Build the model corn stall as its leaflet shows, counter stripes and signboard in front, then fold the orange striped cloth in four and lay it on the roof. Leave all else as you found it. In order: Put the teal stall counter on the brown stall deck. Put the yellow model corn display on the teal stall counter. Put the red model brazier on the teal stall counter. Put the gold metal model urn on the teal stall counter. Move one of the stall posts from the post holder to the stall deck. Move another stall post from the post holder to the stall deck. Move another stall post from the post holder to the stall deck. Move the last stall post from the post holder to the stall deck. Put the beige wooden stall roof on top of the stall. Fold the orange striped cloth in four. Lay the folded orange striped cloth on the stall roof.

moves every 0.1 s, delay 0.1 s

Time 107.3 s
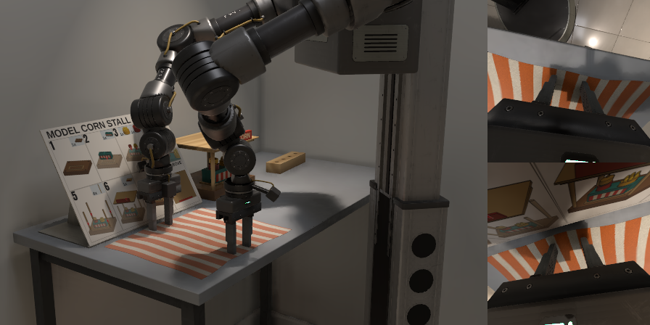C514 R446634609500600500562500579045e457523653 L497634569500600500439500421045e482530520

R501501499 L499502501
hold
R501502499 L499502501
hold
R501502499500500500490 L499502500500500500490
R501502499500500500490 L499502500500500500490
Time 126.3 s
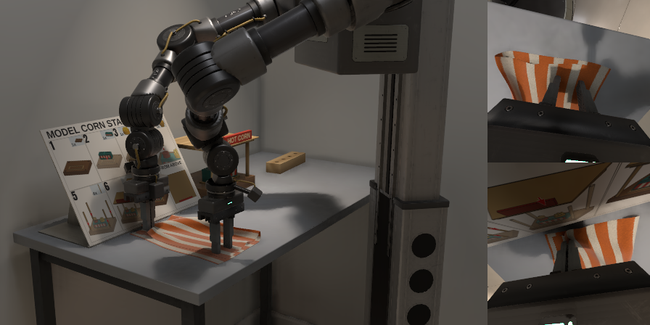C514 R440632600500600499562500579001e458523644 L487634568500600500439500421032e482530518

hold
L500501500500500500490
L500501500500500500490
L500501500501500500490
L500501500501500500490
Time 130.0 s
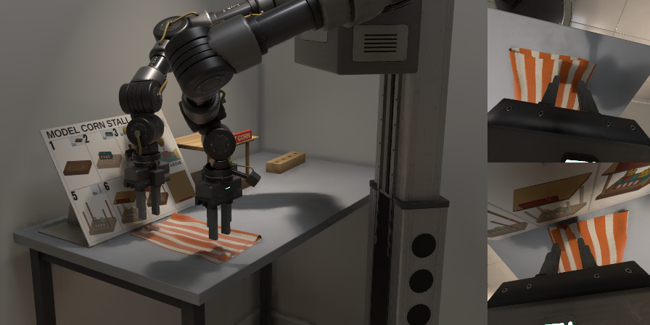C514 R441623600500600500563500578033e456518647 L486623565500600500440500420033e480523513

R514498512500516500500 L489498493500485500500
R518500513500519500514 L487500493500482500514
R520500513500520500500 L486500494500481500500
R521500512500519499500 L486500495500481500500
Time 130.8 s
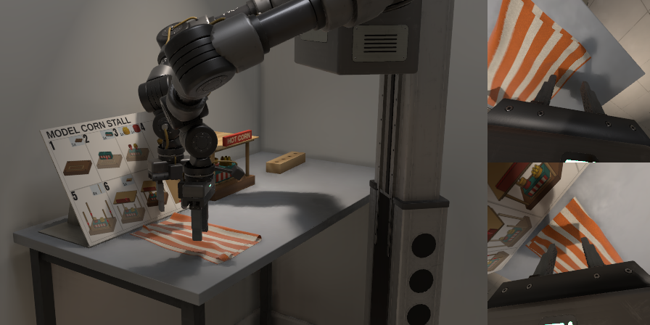C514 R455622609500600500593500536047e456521661 L475622561500600500486500401047e481522508

R521500504501520499500 L484499502499480500500
R521500503500519499500 L485500504500481501500
R520500502500520500500 L486500506500481501500
R519500501500520500500 L486500506500481500500
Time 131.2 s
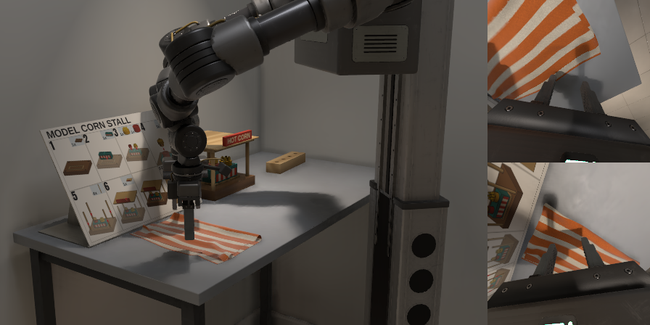C514 R464622611500600500600500509047e458525664 L468622562500600500514500401047e481523510

R519500499500519500500 L487500507500481500500
R519500498500519500500 L487500508500481500500
R518500496500520500500e503506495 L488499510500481500500
R517500495500520500500e499499490 L488499511500481500500
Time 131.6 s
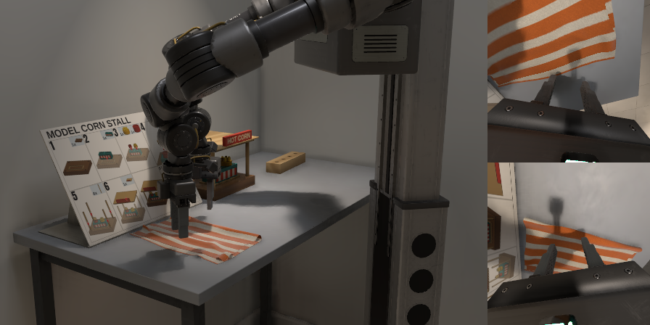C514 R472622610500600500598500480047e460529665 L463622565500600500540500408047e480524514

R516500495500520500500e498497488 L489500512500481500500
R516500495501520499500 L490500512500481500500
R515499494500519499500e501503491 L492500512500482501500
R512500494500516500500e499499489 L493500511499484501500
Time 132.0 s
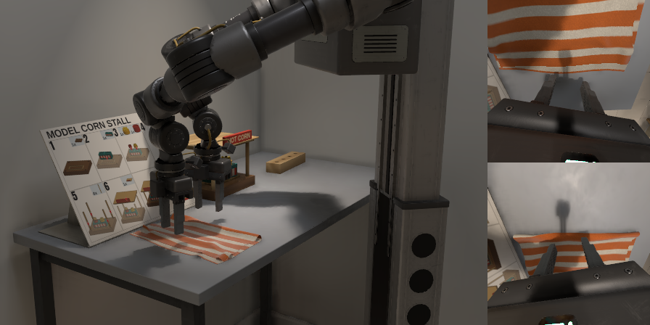C514 R478622608501600500588500453047e460529661 L458622570500600500564500423047e480526519

R508500496500513500500e498496490 L495500509500487500500
R506500496500509500500 L496499507500491500500
R504500497500506500500 L498500504500494500500
R503500498500504500500 L499500503500496500500
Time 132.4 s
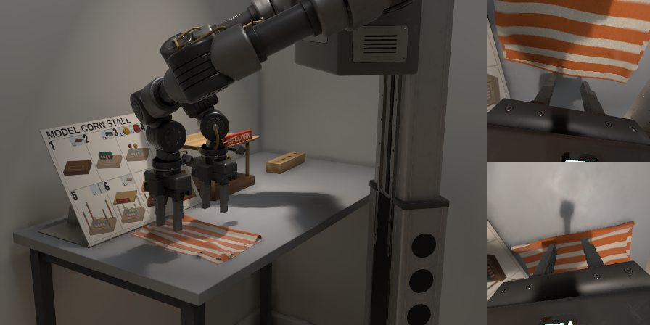C514 R482622606500600500579500439047e459528657 L456621574500600500576500435047e480527524

L500500502
hold
hold
R500501500 L500502499
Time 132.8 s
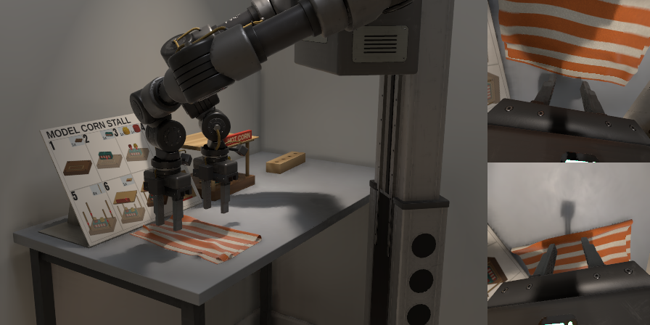C514 R482622606500600500578500437047e460529657 L456622574500600500577500437047e480527525

R500509499 L499510497
R499518499 L498518496
R499522499 L498522496
R499521499 L498521496
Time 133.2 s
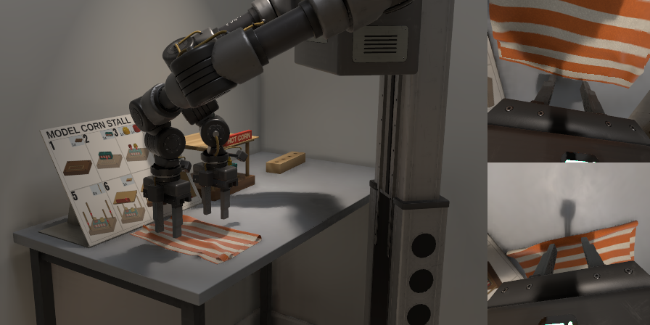C514 R482627606501600500578500437047e461531657 L456627573500600500577500437047e481529526

R500517499 L499517497
R501512499 L500512499
R501507500 L500507500
R500504500 L500505501
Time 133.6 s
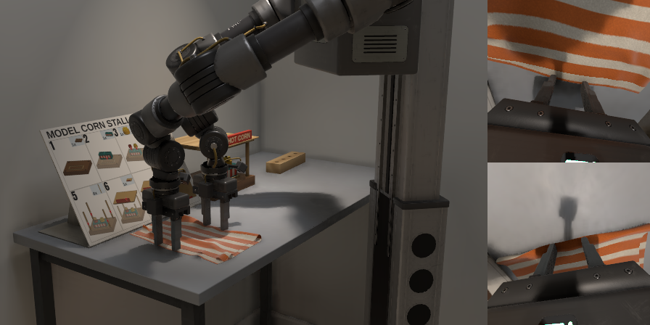C514 R482633605501600500578500437047e463536657 L455633572500600500577500437047e483533527

R500502500 L500503500
hold
hold
R500502500 L500502500
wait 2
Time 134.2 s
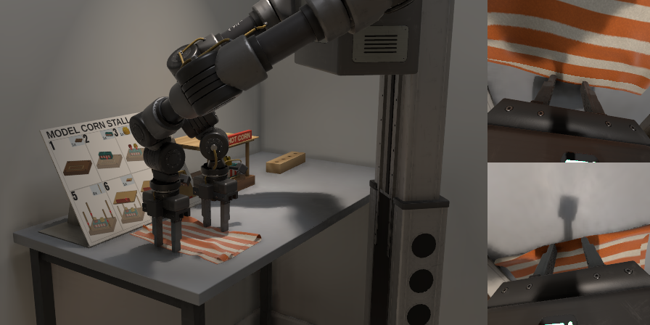C514 R482634605500600500578500437047e464536657 L455634572500600500577500437047e483534528

R500502500500500500490 L500502500500499500490
R500502500500500500490 L500502500500499500490
R500502501500500500490 L501502500500500500490
R500502501500500500490 L501502499500500500490
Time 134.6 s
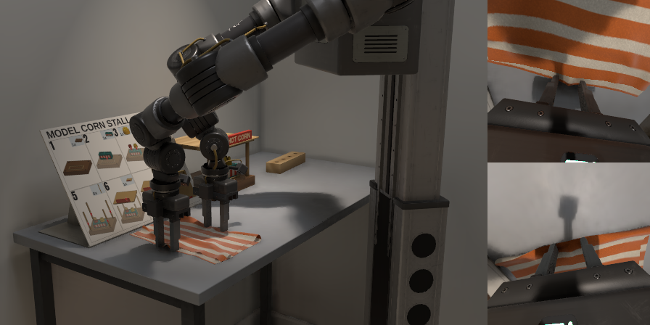C514 R482634605500600500578500437038e464536657 L455634572500600500578500437037e483534528

R500502501500500500490 L500502499500500500490
R500502501501500500490 L500502500500500500490
R500502501501500500490 L500502500500500500490
R500502501500500500490 L500502500500500500491
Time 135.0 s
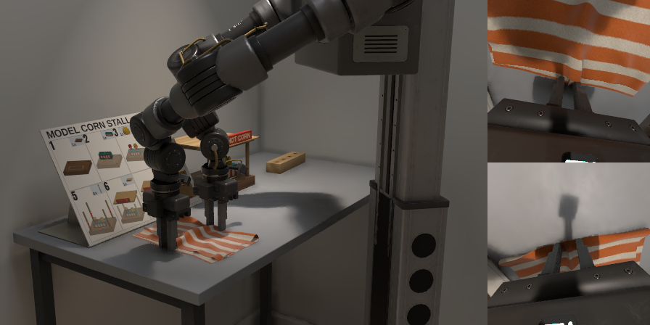C514 R482634605500600500578500437021e464536657 L455634572500600500578500437018e483534528

R500502500500500499490 L500502499500500500491
R500502501500500499491 L500502500500500500495
R500502500500500500494
R500502500500500500494
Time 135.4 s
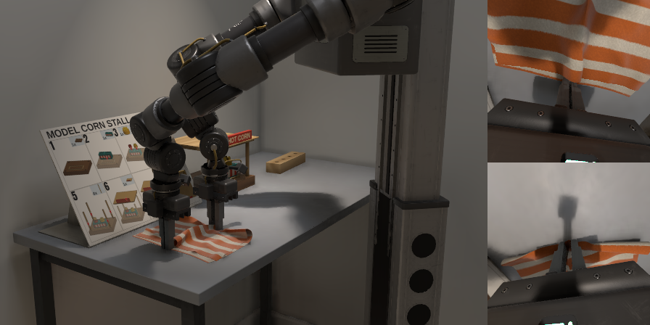C514 R482634605500600500578500437006e464536657 L455634572500600500578500437002e483534528

hold
hold
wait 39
R500490501 L500490500e496492496
R500476500 L500477500e493485490
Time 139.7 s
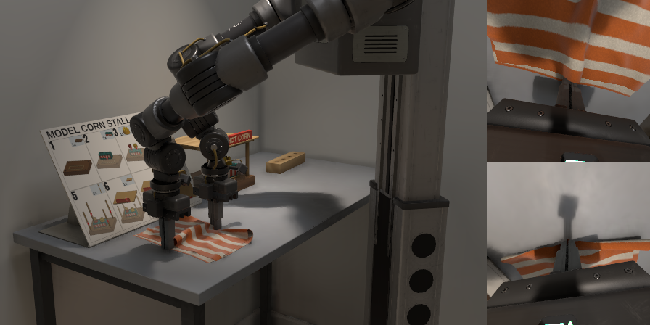C514 R482633605500600500578500437002e464536657 L455634572500600500578500437002e483534528

R499462499 L500461500e490478485
R500454499500500500500e482464494 L501453500e489474485
R500449500e479452490 L500449500e485462488
R500449500e480445486 L499449500500500500500e484453492
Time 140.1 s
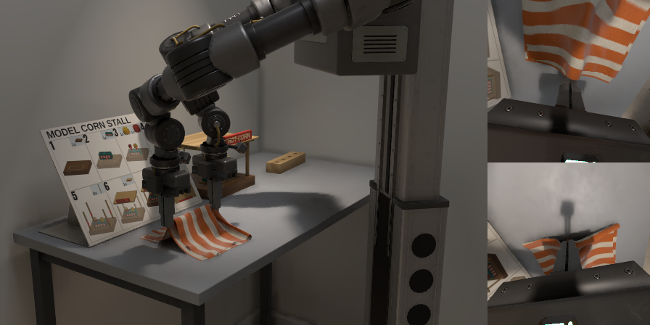C514 R482617605500600499578500437002e459527656 L455617573499600500578501437002e480526523

R499449500e484446488 L498448499e485449494
R496449500e487442489 L497448499e487449496
R494456501501498500500e491450494 L496455499500498500500e490454497
R491462501501496501500e494460498 L495460498500496501500e494459496
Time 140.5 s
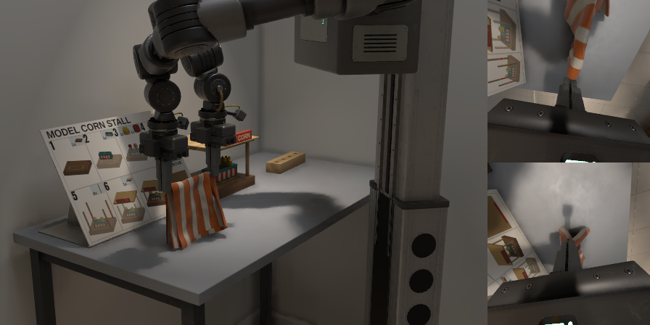C514 R480596605499600499578500437002e452505652 L454597572499600500578501437002e474506520

R486467502501491502500e496462501 L496464495501491502500e496462494
R481469505501486504500e498456501 L497466493501486504500e499465489
R476470505501483505500e500458504 L497467492501483505500e500469490
R474469504502482506500e501464508 L496466492501482505500e500468491
